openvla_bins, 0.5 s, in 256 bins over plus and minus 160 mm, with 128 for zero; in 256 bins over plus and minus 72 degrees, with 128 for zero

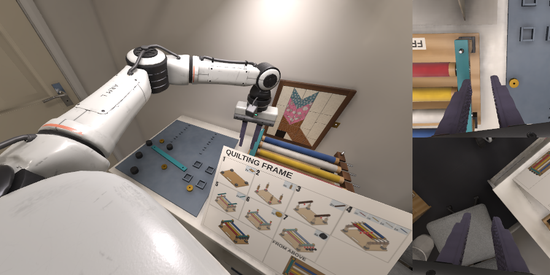R 437 256 51, 0 76 65, -21 -63 75, 34. L 162 26 550, 0 75 66, -93 -25 27, 32. Base. Head 40 40. Camera 553, 0 -77 -64

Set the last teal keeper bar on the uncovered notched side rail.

128 128 128 128 128 128 68 58 131 144 135 101 106 79 128 128 128 128 128
